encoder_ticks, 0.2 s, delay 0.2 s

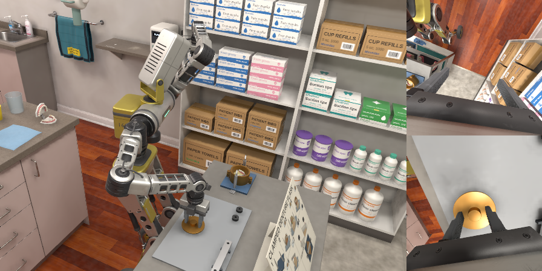R joints 88 81 -104 118 -98 77 -43, 347 -356 31, 0 0 -100, 99 -16 0, 50. L joints 141 -8 67 104 32 98 67, 131 465 402, 0 0 -100, 0 100 0, 110. Torso joints 421. Base. Camera 540 -1333 1052, -16 84 -52, 97 22 7
3055,2971,868,3395,938,2922,1561,50,3656,1959,2805,3235,2417,3166,2815,110,421,0,0,2048

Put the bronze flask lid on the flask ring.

3056,2972,869,3395,939,2924,1560,15,3656,1959,2805,3235,2417,3166,2815,110,421,0,0,2048
